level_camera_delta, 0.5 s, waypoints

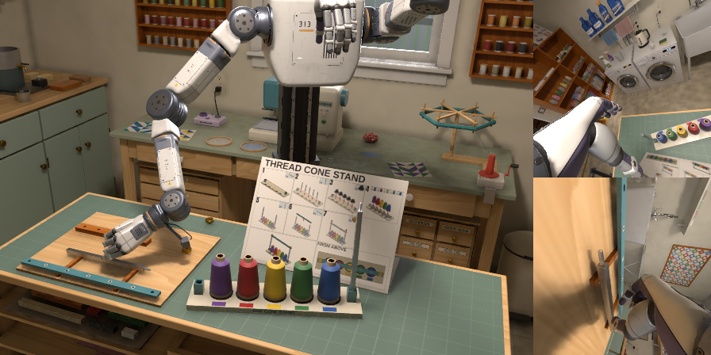R -412 790 1267, -77 57 28, -34 0 -94, 13, tips 15 27 124, 15 66 125, 7 44 74, -10 40 66, -21 39 60. L 135 205 1213, 0 100 0, -16 0 99, 96, tips 15 12 123, 21 -106 124, 4 -106 125, -13 -107 122, -28 -104 102. Base. Camera 840, 1 40 92, 100 -2 0

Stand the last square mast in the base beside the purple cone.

R499520500500500500490t500506500i501492500m500500499r500500500l500500500 L500500500 B500500500
